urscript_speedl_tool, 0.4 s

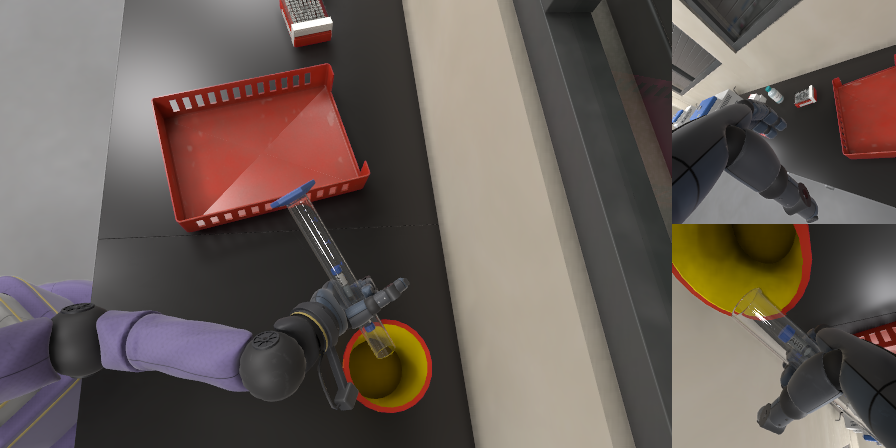R 120 592 139, 85 -9 52, -11 93 35, 3, tips 17 3 106, 26 21 66, 7 21 66. L -364 417 470, 0 100 0, -65 0 -76, 83, tips 17 11 104, 26 -92 107, 7 -92 107. Camera 779, 7 93 35, 100 -8 0

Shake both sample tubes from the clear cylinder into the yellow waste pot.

speedl(in_tool([0.018, -0.007, -0.001, 0.00, 0.02, 0.25]), a=5) # right
rq_move(255) # right
set_thumb([0.000, 0.000, 0.000]) # right
set_index([0.000, 0.000, 0.000]) # right
set_middle([0.000, 0.000, 0.000]) # right
speedl(in_tool([0.000, 0.000, 0.000, 0.00, 0.00, 0.00]), a=5) # left
rq_move(0) # left
set_thumb([0.000, 0.000, 0.000]) # left
set_index([0.000, 0.000, 0.000]) # left
set_middle([0.000, 0.000, 0.000]) # left
